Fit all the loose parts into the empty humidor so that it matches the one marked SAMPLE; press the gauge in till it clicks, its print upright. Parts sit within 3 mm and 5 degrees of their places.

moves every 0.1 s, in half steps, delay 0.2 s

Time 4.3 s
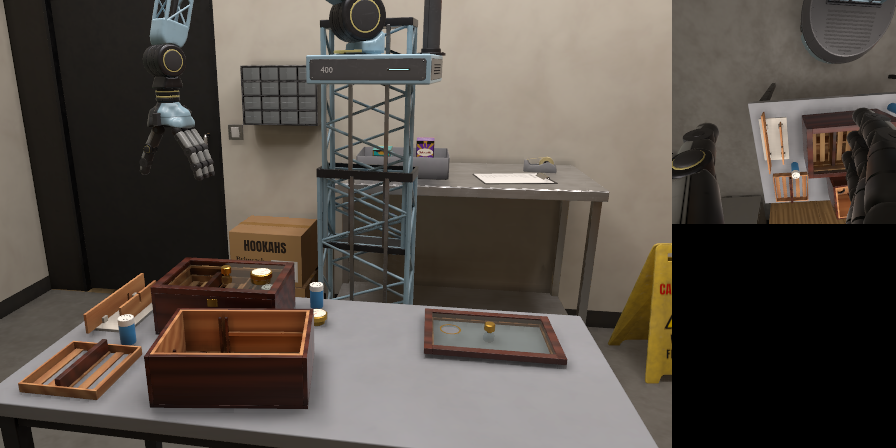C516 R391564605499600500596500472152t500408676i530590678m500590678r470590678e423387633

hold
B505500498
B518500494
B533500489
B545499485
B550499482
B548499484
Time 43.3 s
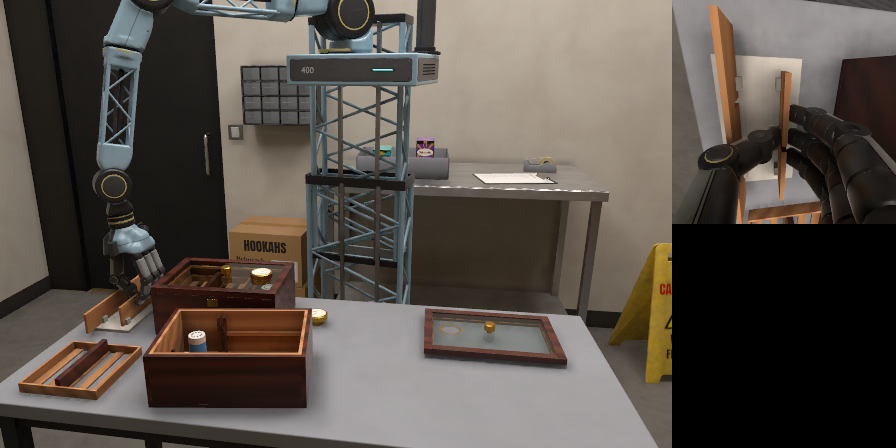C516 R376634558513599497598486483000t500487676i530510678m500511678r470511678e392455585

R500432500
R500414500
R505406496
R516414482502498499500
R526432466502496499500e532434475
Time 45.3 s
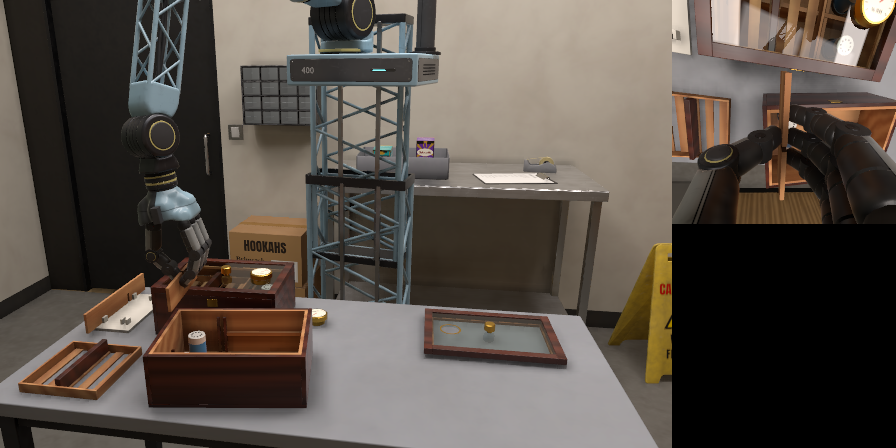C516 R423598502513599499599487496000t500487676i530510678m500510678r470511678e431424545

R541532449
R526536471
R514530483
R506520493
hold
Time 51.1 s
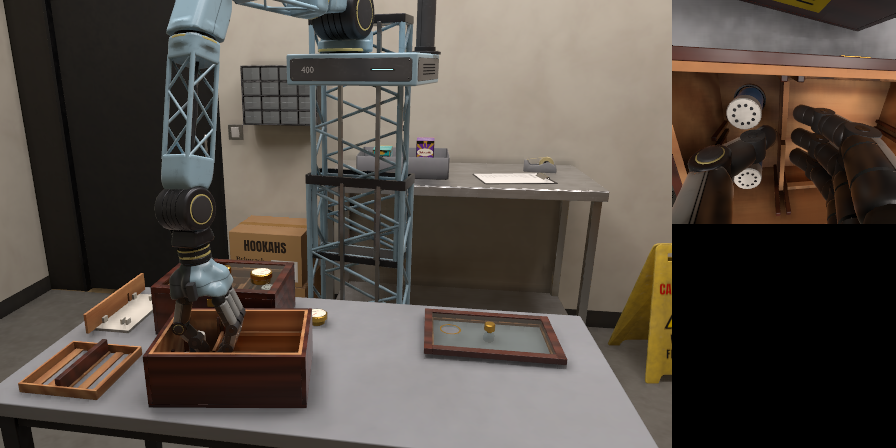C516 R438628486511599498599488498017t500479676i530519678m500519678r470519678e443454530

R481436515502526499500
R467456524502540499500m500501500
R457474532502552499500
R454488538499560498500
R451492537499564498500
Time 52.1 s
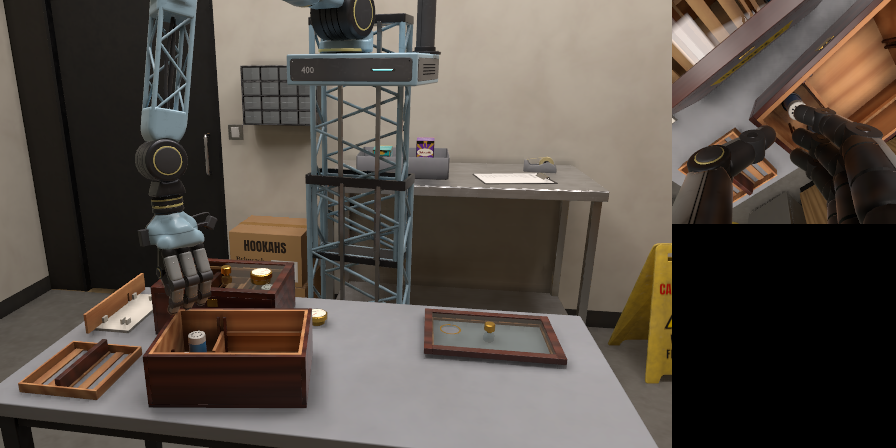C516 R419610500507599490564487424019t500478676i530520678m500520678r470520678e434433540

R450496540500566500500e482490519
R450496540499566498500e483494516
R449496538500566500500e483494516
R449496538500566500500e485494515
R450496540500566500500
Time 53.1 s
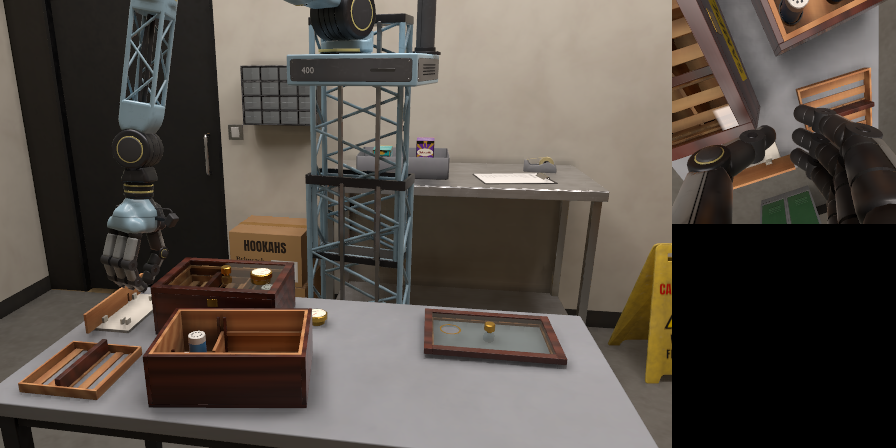C516 R391608521493599488448487416019t500478676i530520678m500520678r470520678e425429549

R449494538501566502500e530510469
R449496538500566500500e542518457
R450496535500566500500e544524456
R448498536501564502500e542532457
R448500536501562502500
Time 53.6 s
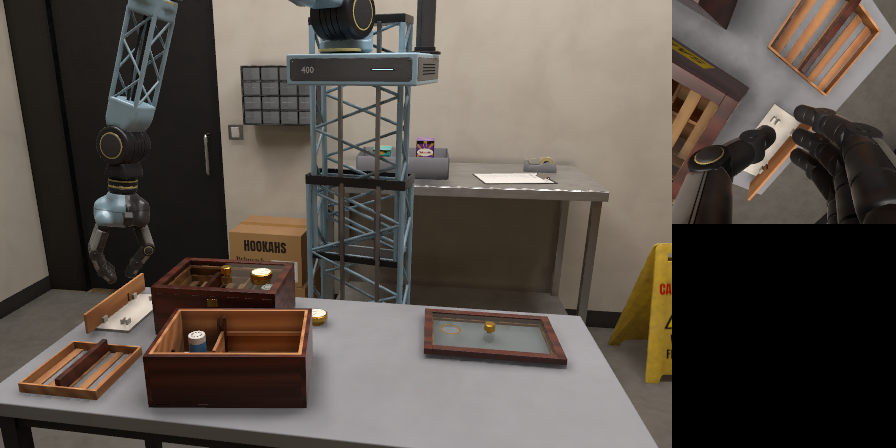C516 R378607530488599493411486457019t500478676i530520678m500520678r470520678e429431544

R453514537501554502500
R455528531501544502500
R463546530501530502500
R469556525501518502500
R479552516
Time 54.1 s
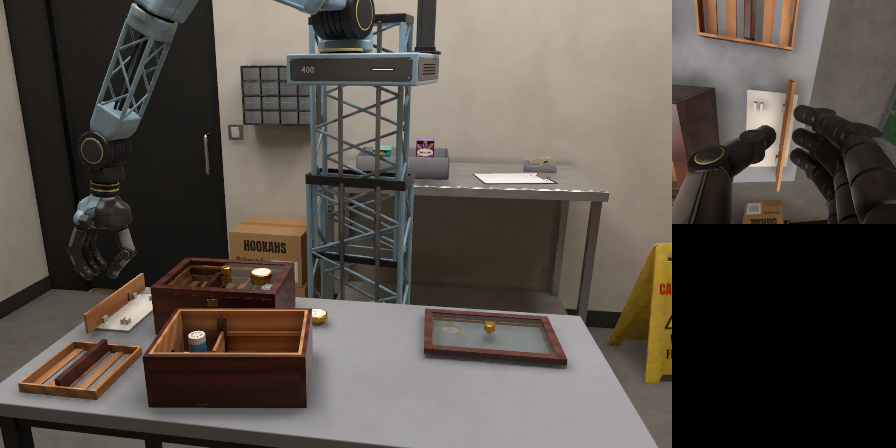C516 R364611541486599501402486512019t500478676i530520678m500520678r470520678e436443536

R485538511e485536507
R494520505
hold
hold
hold
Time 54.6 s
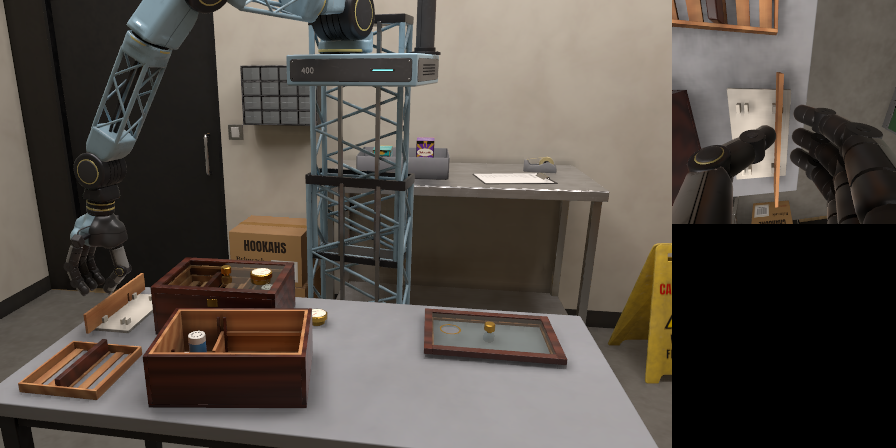C516 R360621544485599502403485517019t500478676i530520678m500520678r470520678e432455537

R501510502
R501522502
R502536504
R502542504
R500540504
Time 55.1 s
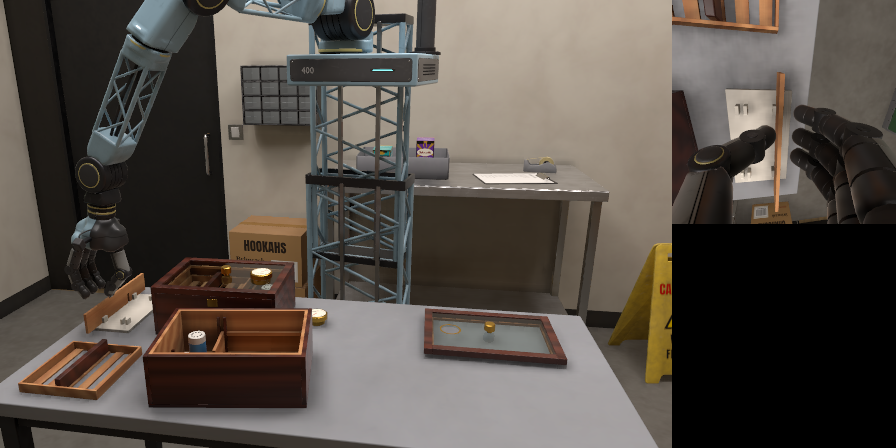C516 R360624544485599502403485517019t500478676i530520678m500520678r470520678e431457537

R499534503t500502500i500497500m500498500r500498500
R500524500t500506500i500494500m500495500r500495500
R500514500r500495500
Rt500506500i500494500m500495500r500494500
Rt500506500i500494500m500495500r500494500
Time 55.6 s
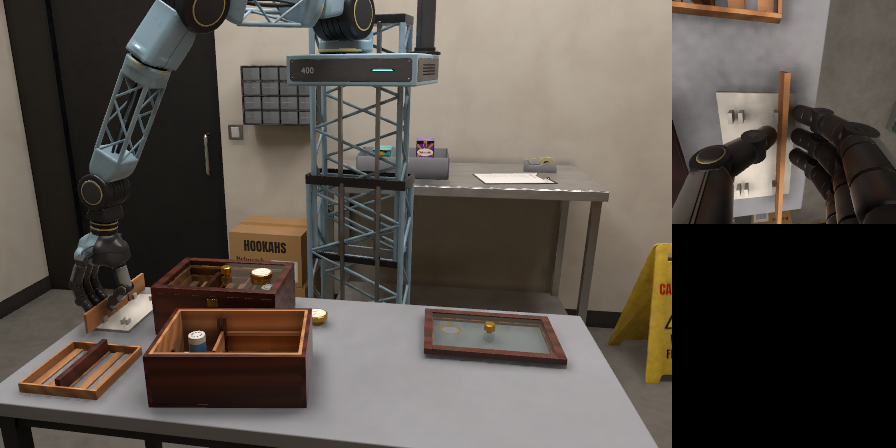C516 R360633545485599502403485517014t500481676i530516679m500517678r470517678e429465539

Rt500506500i500494500m500495500r500494500
Rt500503500i500494500m500495500r500494500
Rt500500499i500499499m500495500r500499499
Rt500507497i500496498m500498499r500496498
Rt500517492i500492496m500494497r500492496
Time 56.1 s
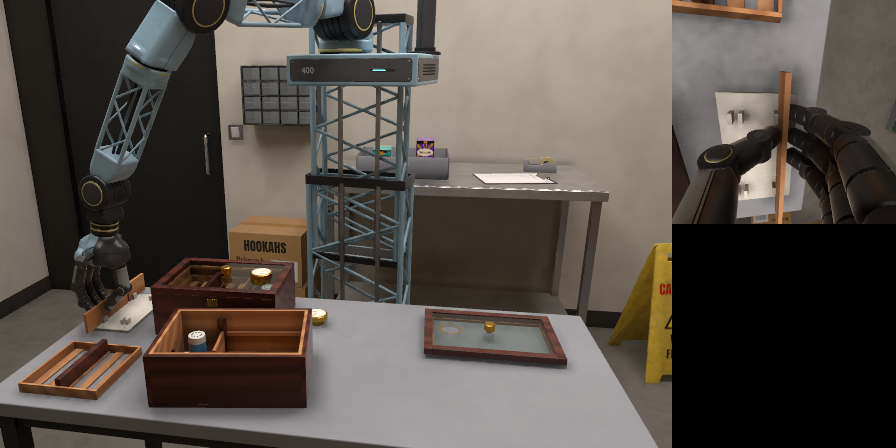C516 R360633545485599502403485517003t500485677i530511679m500511679r470511679e428465539

Rt500525488i500487495m500490495r500488495
Rt500526487i500486494m500488495r500487495
Rr500486494
R500498500m500488494
R500488500
R500474500e510480489
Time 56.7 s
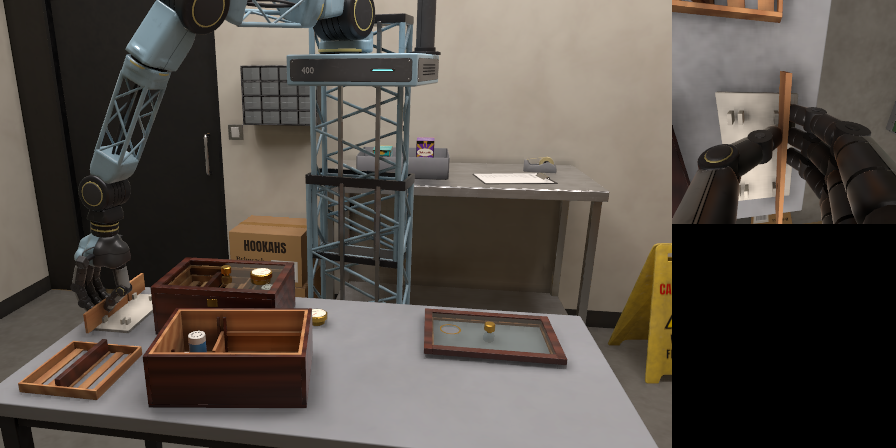C516 R360633545485599502403485517000t500487676i530510678m500511678r470510678e428465539

R500450500e517462488
R501428497e517440490
R501410497
R507406497502496499500
R523414488502488499500
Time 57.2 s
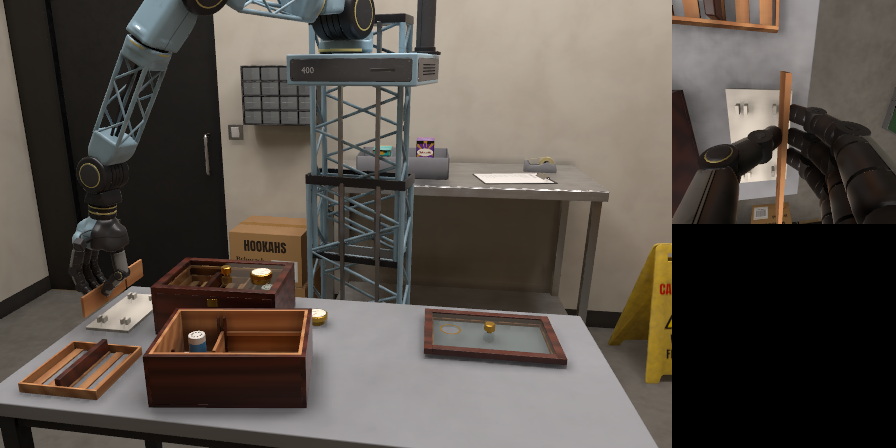C516 R360621545485599502403485517000t500487676i530510678m500511678r470510678e431456538

R542432477502480499500
R562456463502470499500
R578476454500462500500e524444500
R590490446500456500500e517454503
R594494445502454499500e509458509
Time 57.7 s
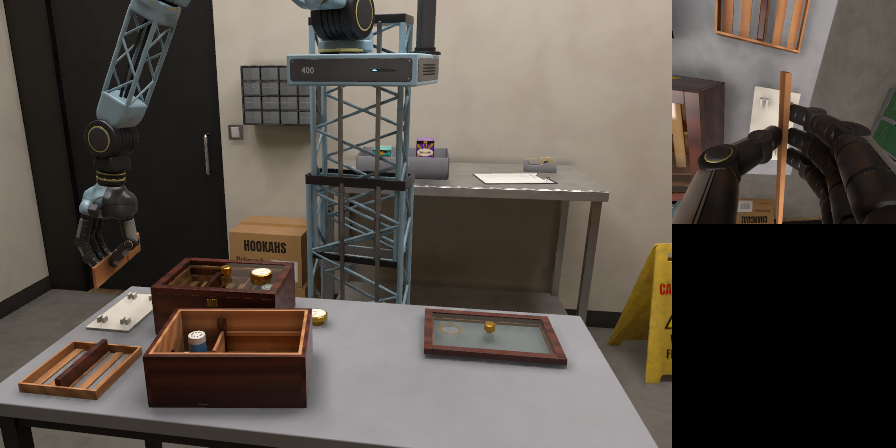C516 R371603538484599499401484498000t500487676i530510678m500511678r470510678e437435537

R595494444501454497500e500460515
R594492445501454497500e497464517
R594494445501452497500e500472511
R595494444499452498500e508480503
R597494443499454498500e516484497
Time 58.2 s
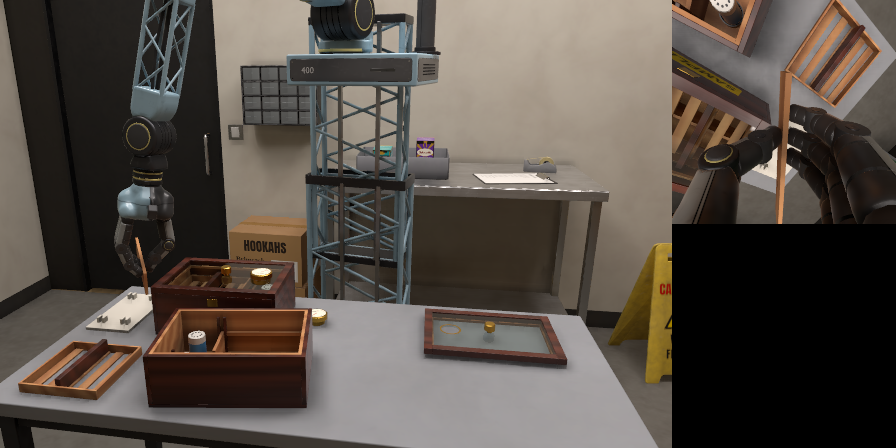C516 R393601525486599494409485461000t500487676i530510678m500511678r470510678e438423541

R595492444499454498500
R595494442499452498500
R595494444502454499500
R595494444502454499500
R595494442499454498500
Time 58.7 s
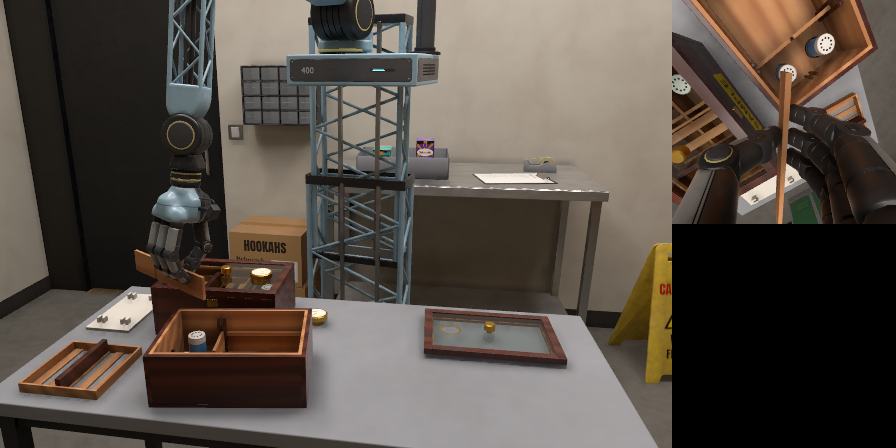C516 R419599510490599489435485425000t500487676i530510678m500511678r470510678e443419539

R591494444499454498500
R590494447500454500500
R592500446500456500500
R588508447500460500500
R570520455500468500500
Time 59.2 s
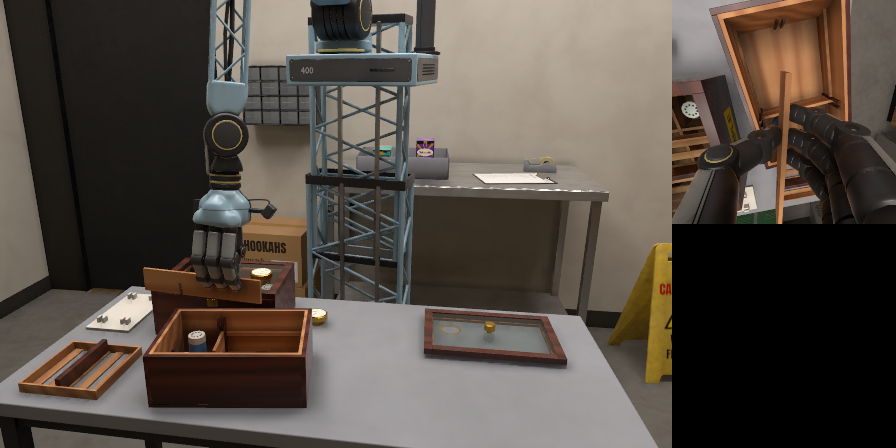C516 R447598493496599486477486404000t500487676i530510678m500511678r470510678e461418531

R555532467499478498500
R539538478499488498500
R521534488
R506520495
hold
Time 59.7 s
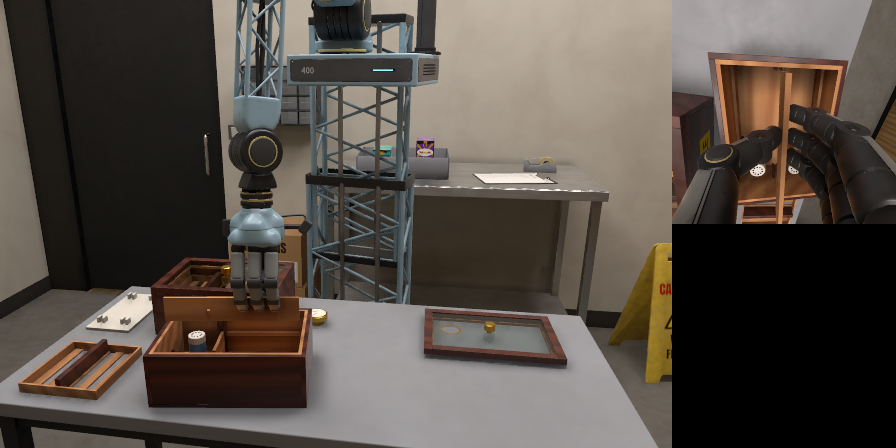C516 R463604484500599486498486401000t500487676i530510678m500511678r470510678e473425524

hold
hold
R500502500500500504500
R500506500501500508500
R503510501
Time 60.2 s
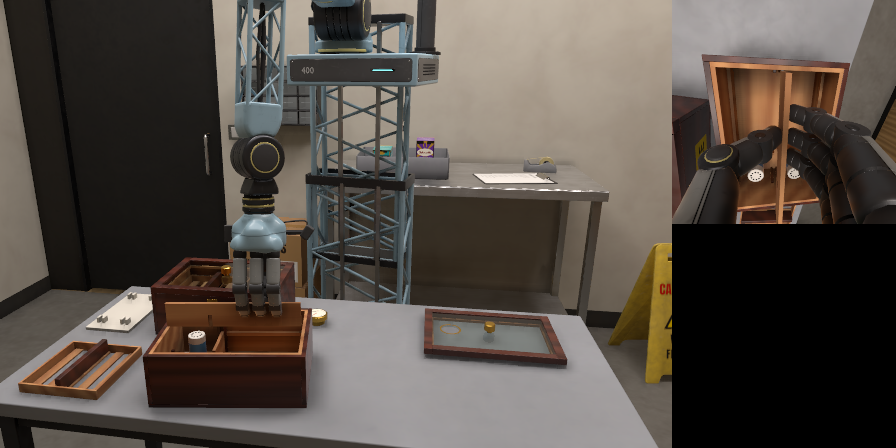C516 R464607483500599486498486401000t500487676i530510678m500511678r470510678e472427523

R502512499
R502510499
R504504500
R504502500499500498500
R500504500498500496500
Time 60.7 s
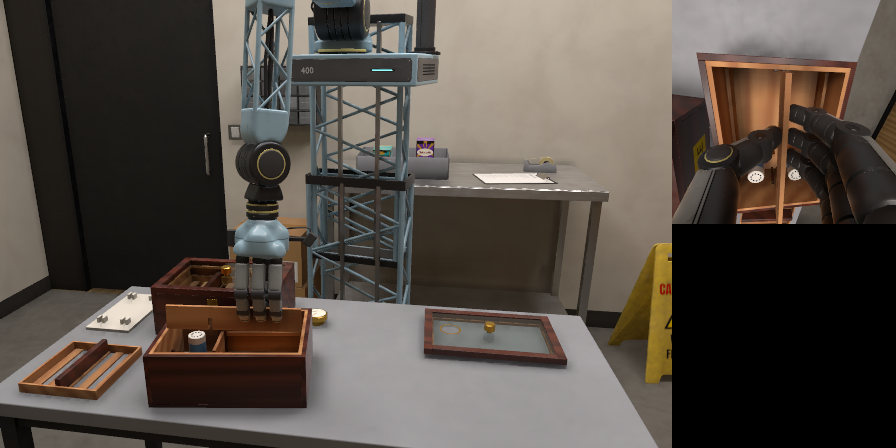C516 R464610483497599486499486401000t500487676i530510678m500511678r470510678e477429521

R498516501
R498526501
R500536500
R500538500
R501532502
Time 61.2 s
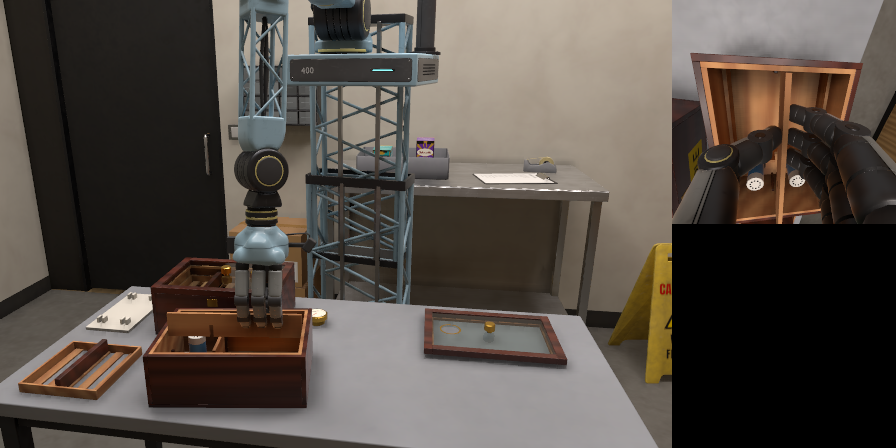C516 R464614483498599486499486401000t500487676i530510678m500510678r470510678e473432521

R501522502
R500512500500500500500
R500508500
R500506500
R500504500
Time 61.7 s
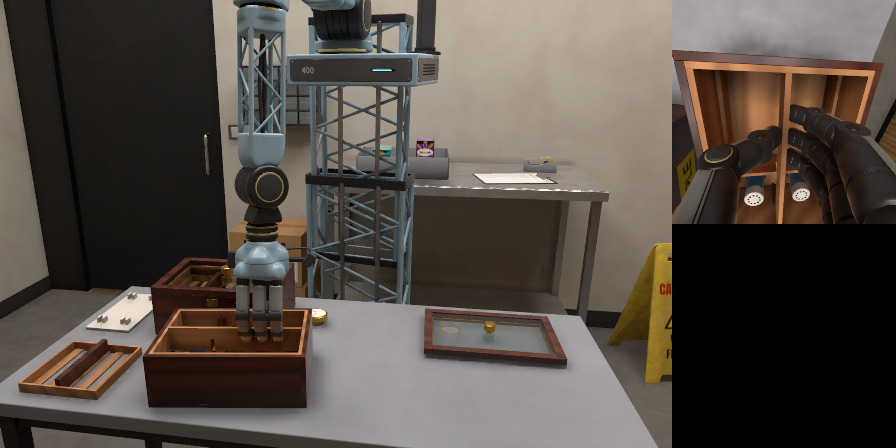C516 R464620483499599486499486401000t500487676i530510678m500510678r470510678e471439520

R499504498499500498500
R499506498
hold
hold
hold
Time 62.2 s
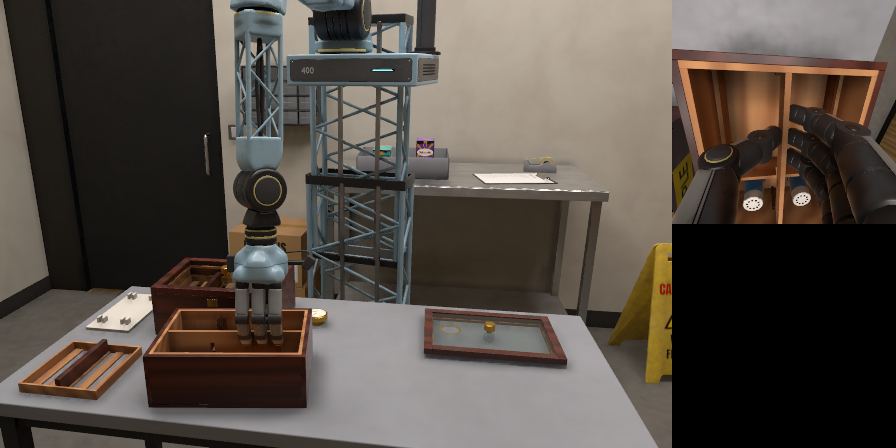C516 R464622483500599486498486401000t500487676i530510678m500510678r470510678e469441520

hold
R500506500
R500514500
R501520502
R500520500
R500516500
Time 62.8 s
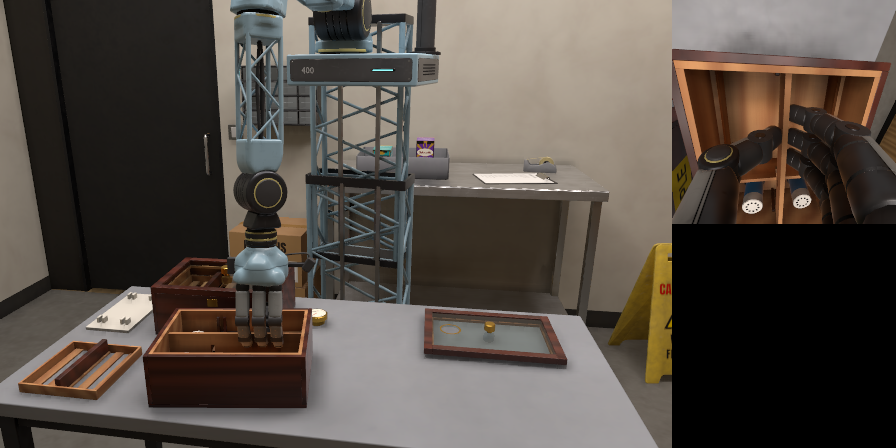C516 R464623483499599486498486401000t500487676i530510678m500510678r470510678e469443520

R500514500
R500520500
R500526500
R500524500
R500518500500500500500
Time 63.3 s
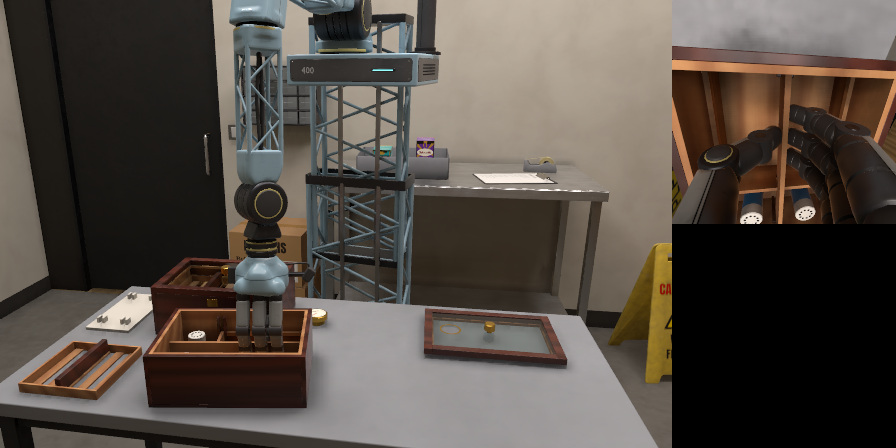C516 R464629483499599486498486401000t500487676i530510678m500510678r470510678e468448519

R501512502
hold
hold
hold
R500498500t500518491i500489496m500491496r500490496
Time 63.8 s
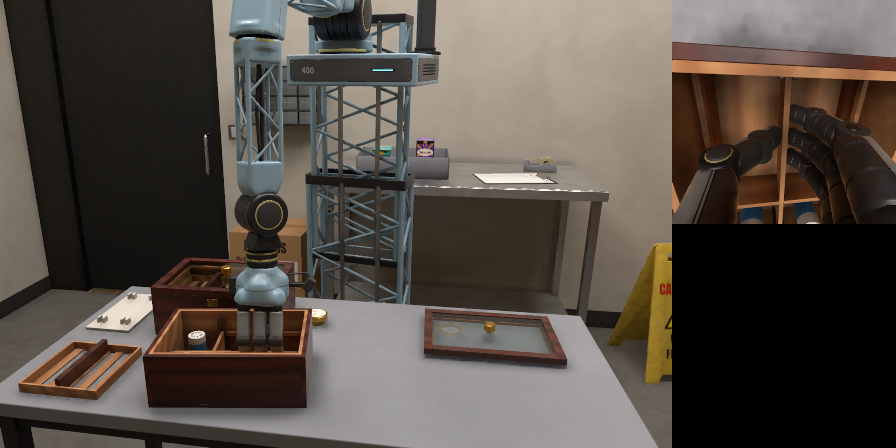C516 R464633483500599486498486401000t500487676i530510678m500510678r470510678e468452519

R500496500t500506498i500496499m500497499r500496499
Rt500499500i500501500m500501500r500501500
hold
Rm500501500
Rt500500499i500501500r500501500
Rt500498499i500503499m500503499r500503499
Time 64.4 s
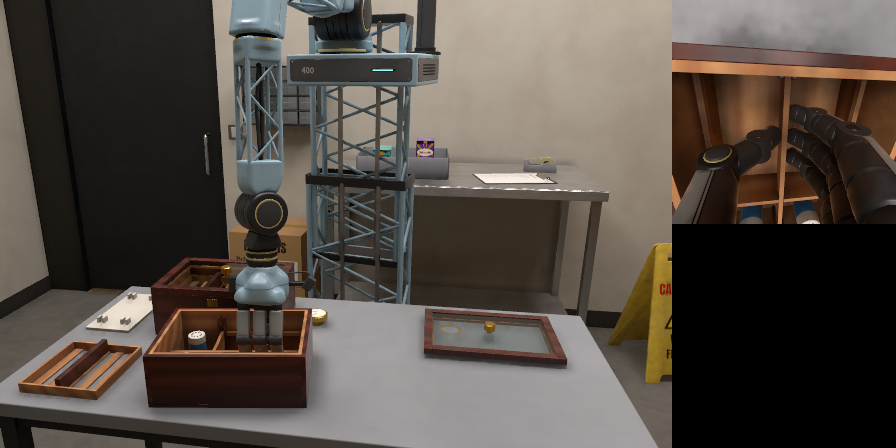C516 R464632483500599486498486401004t500485676i530512679m500512678r470512679e468451519

Rt500493499i500508499m500506499r500507499
Ri500507500m500506500
Rt500496500i500504500r500504500
R500496500
R500482500
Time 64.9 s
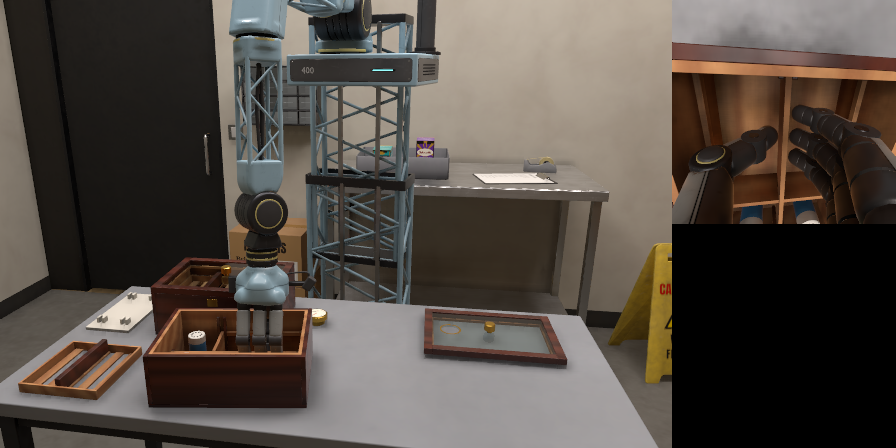C516 R464632483499599486498486401015t500480675i530518678m500518677r470518678e468451519

R500466500
R494448501500496500500
R485434500502492499500t500498500i500503500m500503500r500502500
R465436505502484499500t500495500i500505500m500505500r500505500e499444512
R443448506502474499500e485454515
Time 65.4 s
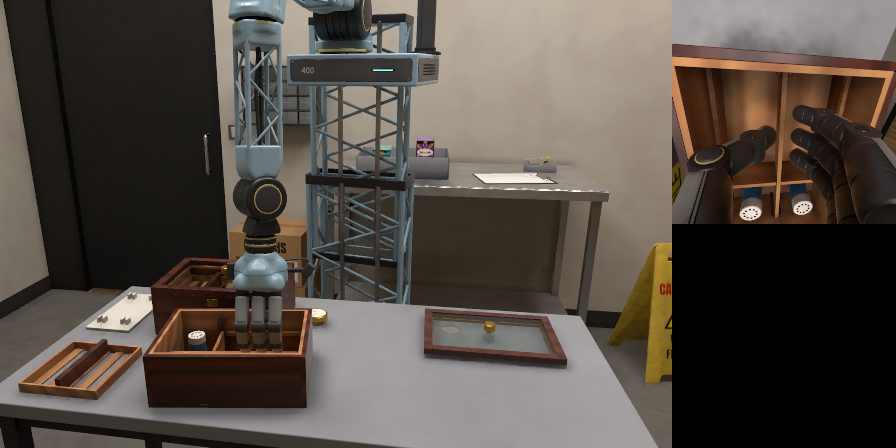C516 R463624483500599486500486401016t500479676i530518678m500519678r470519678e468445520

R420466507503464501500e461476520
R402480507503456501500e446494522
R395490510504452500500e438506523
R394492508503450501500e435508527
R392492509503450501500e436510529
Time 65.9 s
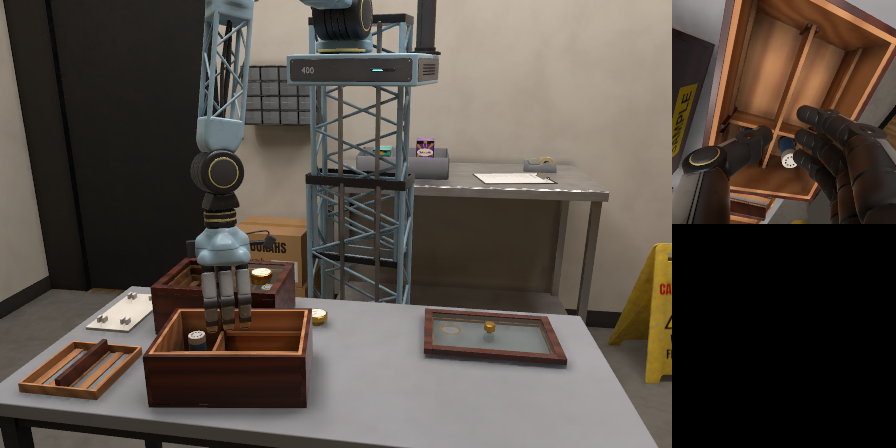C516 R444613485503599488531488406026t500474676i530523678m500523678r470523678e461435525

R390492510503450501500e434518529
R390492510503450501500e439518530
R393492511501450502500e443518530
R394492508501450502500e442522532
R394492508501452502500
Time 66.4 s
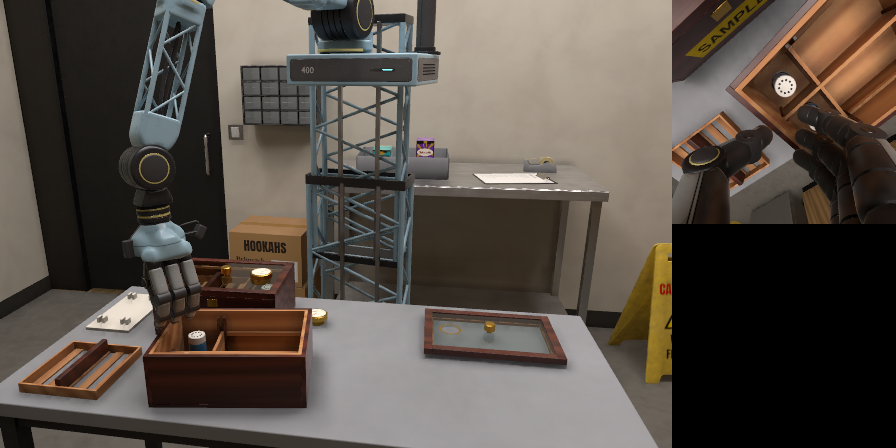C516 R415611487506600493571491430026t500474676i530523678m500523678r470523678e443438532

R394492508501452502500
R397498509500452504500
R405512508500458504500
R417526506499468503500
R434544505500480500500
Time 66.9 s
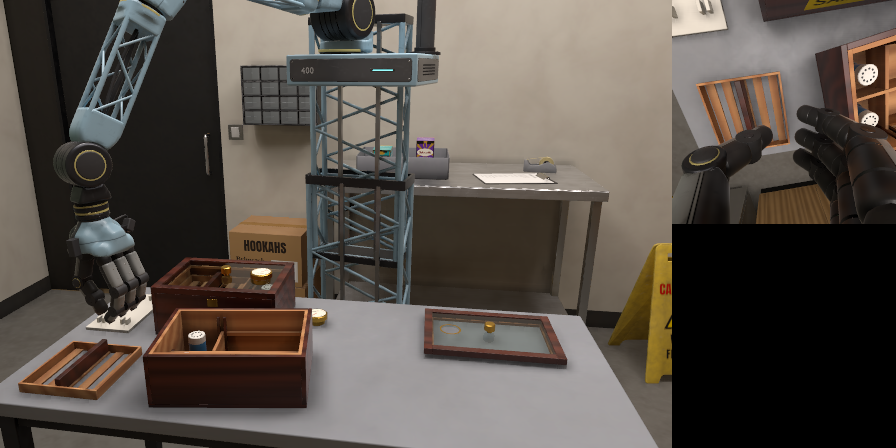C516 R386610489506600497595493469026t500474676i530523678m500523678r470523678e428446542

R451554504498488501500
R470552502499494503500
R483538501
R492520501
hold
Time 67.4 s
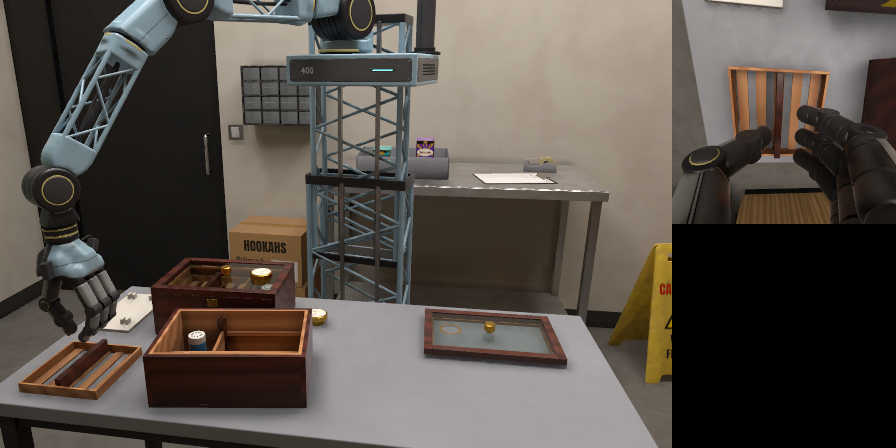C516 R372622490506600499598494484026t500474676i530523678m500523678r470523678e419464547

R500500500
hold
hold
hold
R500512500e503514497
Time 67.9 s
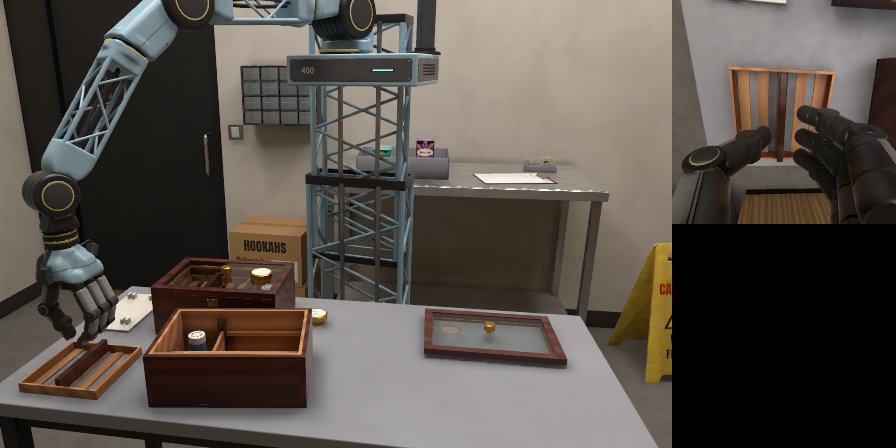C516 R371623491506600498598494484026t500474676i530523678m500523678r470523678e419467547

R500528500e505530496
R500544500e504546498
R500552500e502554504
R500550500e503554503
R500542500t500501500i500498500m500499500r500499500e505546502
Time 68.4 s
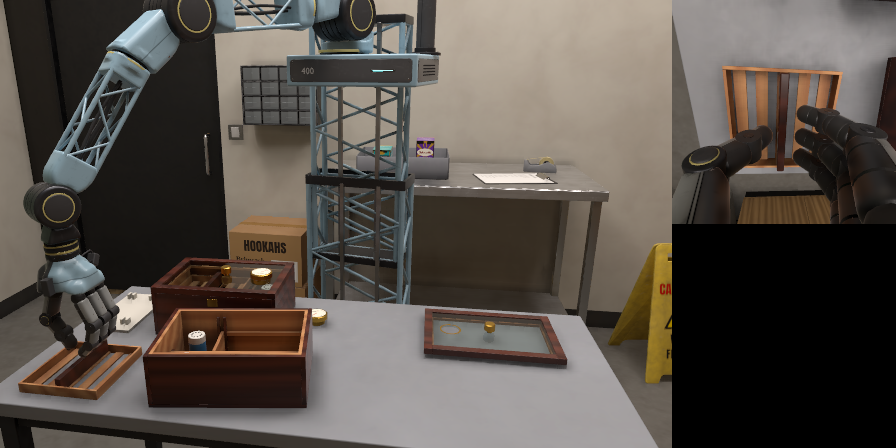C516 R371630490506600499598494483026t500474676i530523678m500523678r470523678e420472547

R500528500t500504500i500495500m500495500r500496500
R500516500
Rt500504500i500495500m500495500r500496500
Rt500504500i500495500m500495500r500496500
Rt500504500i500495500m500495500r500496500
